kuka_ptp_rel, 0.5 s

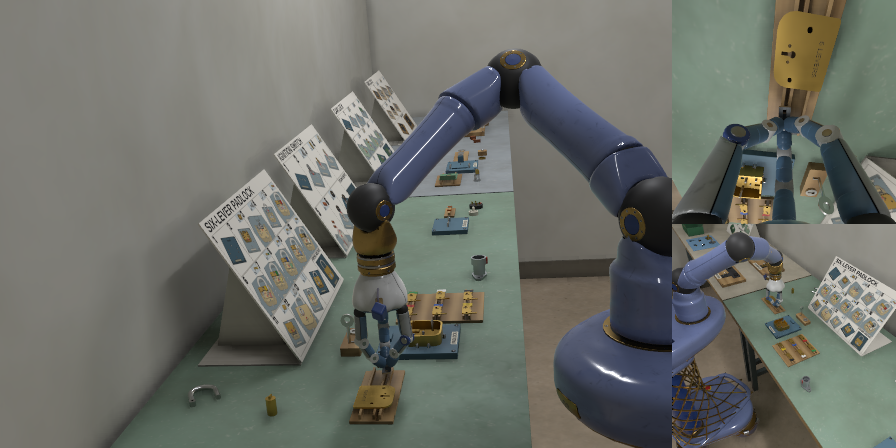R joints -102 -55 -113 115 -63 58 67, 425 -195 45, -1 0 -100, 71 -71 0, 1, tips 0 -8 146, 7 4 147, -7 5 146. Torso joints 560. Base. Camera 707 1006 617, -18 -95 -27, -97 21 -10

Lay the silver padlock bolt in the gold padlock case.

PTP_REL {A1 0.88, A2 0.69, A3 0.88, A4 0.10, A5 0.86, A6 0.53, A7 -0.74}
GRIP(0.3)
